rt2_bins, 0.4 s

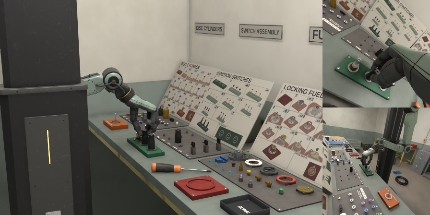R 86 -383 891, 1 -4 -100, 9 -99 4, 12, tips 20 40 148, 31 69 149, 8 73 149, -13 52 67. Base. Camera -1456 63 1347, 92 -31 -22, -32 -95 -1

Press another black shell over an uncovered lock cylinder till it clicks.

0 128 127 137 128 128 128 255 128 128 128 128 128 128 128 128 128 128 128 128 128 128 128
